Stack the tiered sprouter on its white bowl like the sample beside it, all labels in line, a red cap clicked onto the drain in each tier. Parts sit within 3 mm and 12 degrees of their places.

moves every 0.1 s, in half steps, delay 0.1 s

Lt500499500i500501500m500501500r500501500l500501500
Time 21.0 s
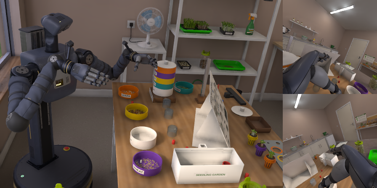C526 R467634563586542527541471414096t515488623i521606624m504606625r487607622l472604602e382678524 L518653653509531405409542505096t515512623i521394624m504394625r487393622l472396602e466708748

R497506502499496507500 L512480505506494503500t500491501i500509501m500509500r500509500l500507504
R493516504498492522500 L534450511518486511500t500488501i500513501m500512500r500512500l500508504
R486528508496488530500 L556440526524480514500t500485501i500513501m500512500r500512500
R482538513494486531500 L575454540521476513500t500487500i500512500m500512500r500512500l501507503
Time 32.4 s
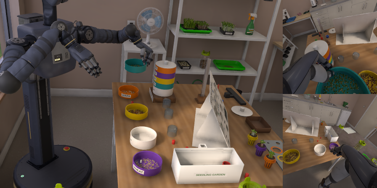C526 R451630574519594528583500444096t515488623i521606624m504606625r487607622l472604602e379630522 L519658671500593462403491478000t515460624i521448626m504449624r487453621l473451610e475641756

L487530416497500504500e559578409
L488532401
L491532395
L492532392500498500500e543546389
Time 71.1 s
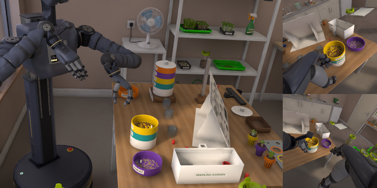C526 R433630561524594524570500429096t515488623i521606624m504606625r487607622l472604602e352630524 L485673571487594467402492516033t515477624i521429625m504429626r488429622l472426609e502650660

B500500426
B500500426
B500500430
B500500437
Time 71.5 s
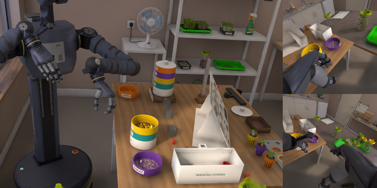C526 R411630550529594518553500415096t515488623i521606624m504606625r487607622l472604602e323630532 L463673549480594471408492537033t515477624i521429625m504429626r488429622l472426609e499650632

B500500447
B500500459
B500500472
L504500503 B500500486
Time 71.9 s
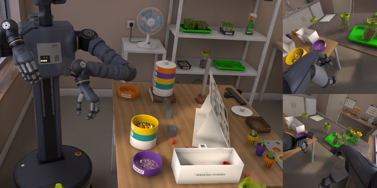C526 R396630547531594514542500409096t515488623i521606624m504606625r487607622l472604602e307630540 L448673539476594474413492549033t515477624i521429625m504429626r488429622l472426609e495650616

R504500503 B503500496
L504500503 B511500501
R503500498 B521500501
B531500500
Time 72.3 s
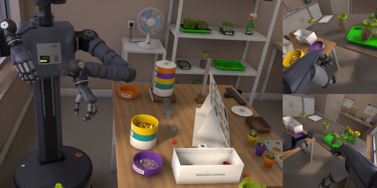C526 R397630544531594513541499409096t515488623i521606624m504606625r487607622l472604602e309630537 L449673536476594474414492550033t515477624i521429625m504429626r488429622l472426609e496650612

L502504492 B539500499
B547500499
B554500499
B560500499
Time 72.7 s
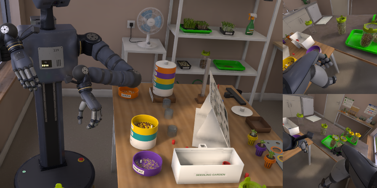C526 R405630525531594514541500409096t515488623i521606624m504606625r487607622l472604602e316630519 L457673517476594474414492550033t515477624i521429625m504429626r488429622l472426609e504650593

B565500499
B568500499
B569500499
B569500499
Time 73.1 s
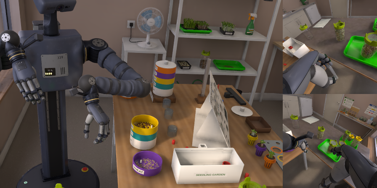C526 R417630498531594514541500409096t515488623i521606624m504606625r487607622l472604602e328630493 L469673490476594474414492550033t515477624i521429625m504429626r488429622l472426609e516650567

B567500499
B564500499
B560500499
B554500499
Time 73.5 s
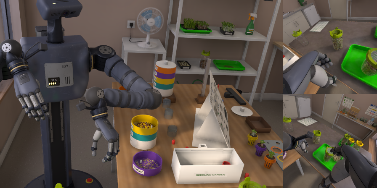C526 R428630473531594514541500409096t515488623i521606624m504606625r487607622l472604602e339630467 L480673464476594474414491550033t515477624i521429625m504429626r488429622l472426609e527650541

B547500499
B539500499
B530500499
B520500500
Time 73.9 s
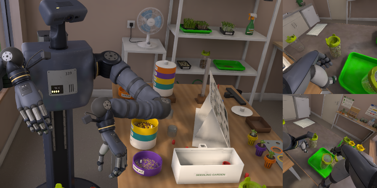C526 R435630456531594514540500408096t515488623i521606624m504606625r487607622l472604602e346630452 L487674448476594475414491550033t515477624i521429625m504429626r488429622l472426609e534650525

B510500500
B503500503
B499500510
B499500521
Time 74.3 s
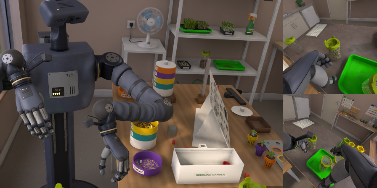C526 R437630455531594514541500409096t515488623i521606624m504606625r487607622l472604602e348630449 L489673447476594474414492550033t515477624i521429625m504429626r488429622l472426609e536650524

R503500501 L503500501 B500500531
B500500541
R504500500 B500500549
L502500503 B500500557
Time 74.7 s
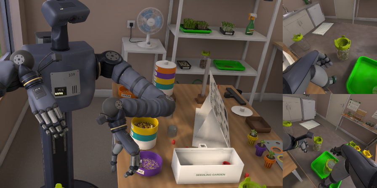C526 R450630458529594518551500414096t515488623i521606624m504606625r487607622l472604602e362630442 L502673456479594472408492539033t515477624i521429625m504429626r488429622l472426609e540650538

B500500564
R501500502 B500500570
R503500501 B500500574
R503500501500498500500 L501500502 B500500577
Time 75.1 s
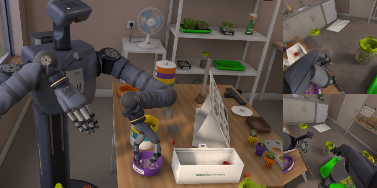C526 R469630466526594522566500425096t515488623i521606624m504606625r487607622l472604602e381630435 L521673473485594468403492523033t515477624i521429625m504429626r488429622l472426609e543650556

B500500580
B500500582
B500500581
B500500579
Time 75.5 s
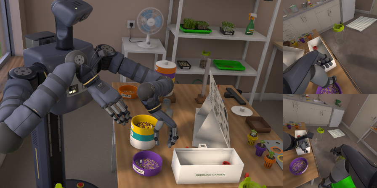C526 R494630483519594529584500446096t515488623i521606624m504606625r487607622l472604602e422630430 L542673504494594465400492496033t515477624i521429625m504429626r488429622l472426609e540650594

B500500576
B500500572
B500500567
B500500561
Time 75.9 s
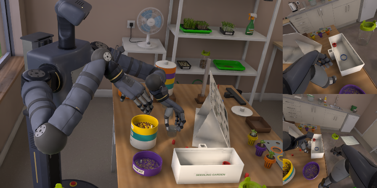C526 R510630502512594532594500465096t515488623i521606624m504606625r487607622l472604602e452630435 L553673533501594465404491474033t515477624i521429625m504429626r488429622l472426609e531650621

B500500553
B500500544
L499498498e502492499 B500500535
R498500497 B500500526
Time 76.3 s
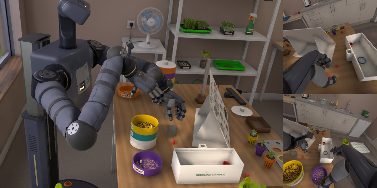C526 R518630516507594533598500479096t515488623i521606624m504606625r487607622l472604602e470630441 L556673552506594465408491461033t515477624i521429625m504429626r488429622l472426609e523650636

R498500497500502500500 L501500497 B500500515
R498500497 L500500496 B500500506
hold
hold
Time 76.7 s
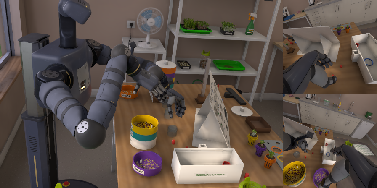C526 R520630518507594533598500481096t515488623i521606624m504606625r487607622l472604602e473630442 L556673556507594465409492458033t515477624i521429625m504429626r488429622l472426609e521649639

hold
hold
hold
Ri499500500m500492500r500498500
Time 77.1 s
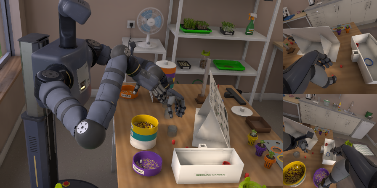C526 R520630518507594534598500481096t515488623i521606624m504606625r487607622l472604602e473630442 L556673555507594466409492458033t515477624i521429625m504429626r488429622l472426609e521649639

Ri497500500m500470494r500475500l501490505
Ri495500500m501448474r501445484l504460505
Ri495500500m502451454r502442458l507438483
Rm502472459r502465448l506450456
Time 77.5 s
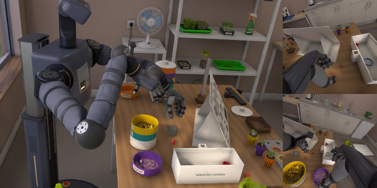C526 R520630518507594534598500481075t515488623i516605624m505552598r489550603l476560605e473630442 L556673555507594466409492458033t515477624i521429625m504429626r488429622l472426609e521649639

Rr501490464l503479457
Rm500499493l500499478
Rl500501495
Rm500500499l501500498
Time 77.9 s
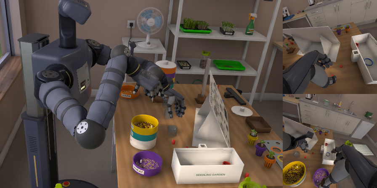C526 R520630518507594534598500481072t515488623i515605624m506544575r490540567l479539562e473630442 L556673555507594466409492458033t515477624i521429625m504429626r488429622l472426609e521649639

Rl501500498
hold
Rl500500498
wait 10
R506508503494486501500t500508502i500486502 L505470525
R514516508488472502500t500512502i500483502 L510442550500498500500
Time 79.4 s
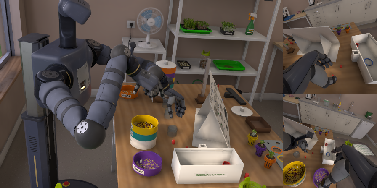C526 R520631518505595532599500484068t515490624i515601625m506544575r490540567l479539560e473631442 L557671557507594466409492458033t515477624i521429625m504429626r488429622l472426609e521648640

R520526516485466502500t500511501i500485501 L512430562
R528536521486464499500t500510500i500489500 L510432563
R533544523486464499500t500509500i500490500 L512430562500498500500e492450548
R536548523486466499500t500510500i500489500 L511436556e491440549
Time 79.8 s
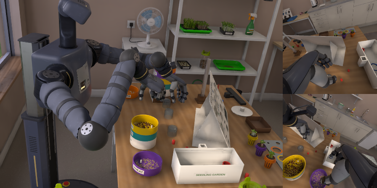C526 R526638522497598522599500511043t515504625i515582626m506544575r490540567l479539560e476634445 L559656571508594465410492457033t515477624i521429625m504429626r488429622l472426609e520640650

R538552527486466496500t500510500i500489500 L508458535e493460529
R541556528486466496500t500509500i500494500 Le498488508
R542558527488466495500t500509500i500496500 L500500500
R543558528487466493500t500509500
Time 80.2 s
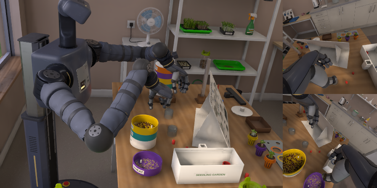C526 R534650527495599510593501536027t515516625i515573626m506544574r490540567l479539560e480640450 L560651575508594466410492457033t515477624i521429625m504429626r488429622l472426609e519635654

R542558529486466492500t500501499i500494499m500500499r500500499l500500499
R543560531488466491500t500502500i500499500m500500499
R544560530488466491500t500502500m500500501
R544562530488466491500m500500501
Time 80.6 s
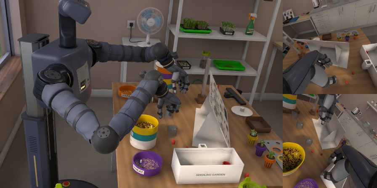C526 R544663533500600500581500559021t515521625i515571626m506543574r490540566l478539559e484645456 L560651575508594466410492457033t515477624i521429625m504429626r488429622l472426609e519635654

R543562528490466490500
R543560528491466489500
R542560529491466489500
R541560528490466487500
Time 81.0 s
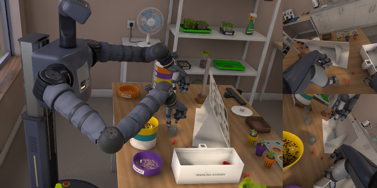C526 R554677539508599493563501578020t515522625i515571626m506543574r490540566l478539559e488649463 L560651575508594466410492457033t515477624i521429625m504429626r488429622l472426609e519635654

R540558526492466486500
R539558524495466487500
R537556525495466487500
R533556523494464485500
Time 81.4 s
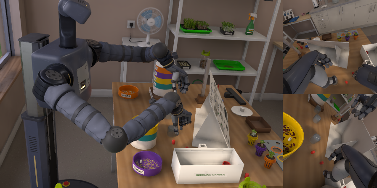C526 R563689545519598491541500591020t515522625i515571626m506543574r490540566l478539559e491654471 L560651575508594466410492457033t515477624i521429625m504429626r488429622l472426609e519635654

R530554520496464484500
R526550518496466484500
R519544513498466485500
R513538507499468487500
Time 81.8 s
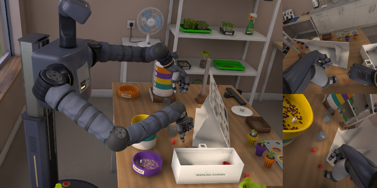C526 R569700549531595495516500599020t515522625i515571626m506543574r490540566l478539559e492658477 L560651575508594466410492457033t515477624i521429625m504429626r488429622l472426609e519635654

R508522502500480491500
hold
hold
hold
hold
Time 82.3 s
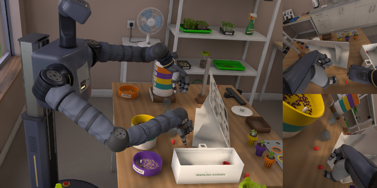C526 R570703549535594498507500600020t515522625i515571626m506543574r490540566l478539559e492659478 L560651575508594466410492457033t515477624i521429625m504429626r488429622l472426609e519635654

R513518499
R525538500
R523544501
R517538502
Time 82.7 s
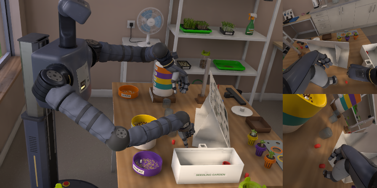C526 R574709549535594498507500600020t515522625i515571626m506543574r490540566l478539559e493661483 L560651575508594466410492457033t515477624i521429625m504429626r488429622l472426609e519635654

R507530501499500498500
R500522500
R499512498
hold
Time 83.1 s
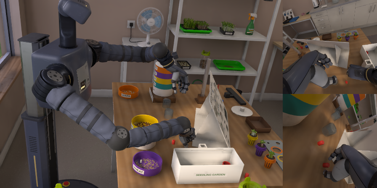C526 R575714549536593497507500600020t515522625i515571626m506543574r490540566l478539559e492663485 L560651575508594466410492457033t515477624i521429625m504429626r488429622l472426609e519635654

R500500500
R500500500
Rt500505500i500494500
Rt500506500
Rt500506500i500493500
Rt499506500i500493500
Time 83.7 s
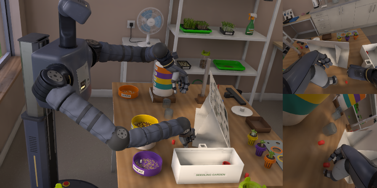C526 R575715549536593497507500600013t516527625i515566626m506543574r490540566l478539559e492663485 L560651575508594466410492457033t515477624i521429625m504429626r488429622l472426609e519635654

Rt499505500i500493500
Rt500505500i501493500
Rt500506500i501493500
Rt501504499i501495499
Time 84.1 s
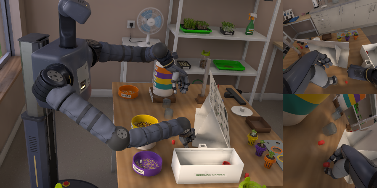C526 R575715549536593497507500600004t515532625i516559627m506543575r490540566l478539559e492663485 L560651575508594466410492457033t515477624i521429625m504429626r488429622l472426609e519635654

Rt501508497i501492496m500500498r500500499l501501499
Rt501512496i502488495m500500497r500500497l501501497
Rt501513496m500500497
Rm500500497r500500497l501500497
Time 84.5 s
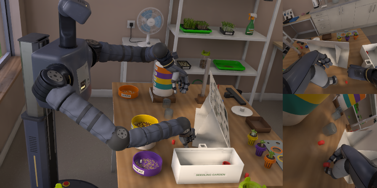C526 R575715549536593497507500600003t515533625i516557626m506544572r490540564l479540557e492663485 L560651575508594466410492457033t515477624i521429625m504429626r488429622l472426609e519635654

R500498500m500500497r500500497
R500490500m500500497l500500498
R500480500m500500497r500501497l500500498e506486490
R500466500
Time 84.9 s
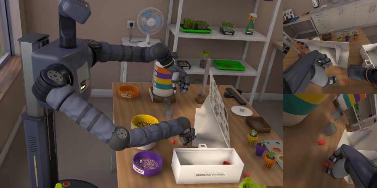C526 R575713549536593497507500600003t515533624i516558626m506544569r490540560l479540555e493662484 L560651575508594466410492457033t515477624i521429625m504429626r488429622l472426609e519635654

R497452499m500500497r500501497l500501498
R481434504500498500500
R462426505500496500500m500500497r500501498l500501498
R444430511500496500500
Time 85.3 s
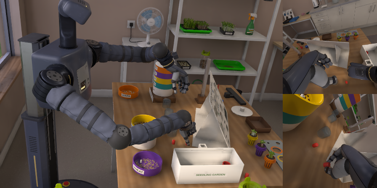C526 R572702550536593498506500600003t515533624i516558626m506544565r490541557l478541552e493657478 L560651575508594466410492457033t515477624i521429625m504429626r488429622l472426609e519635654

R432440513501496502500
R424448515501494502500t502512496m500501498r500501499l500501499
R421452515
R418456518498496501500e489484467
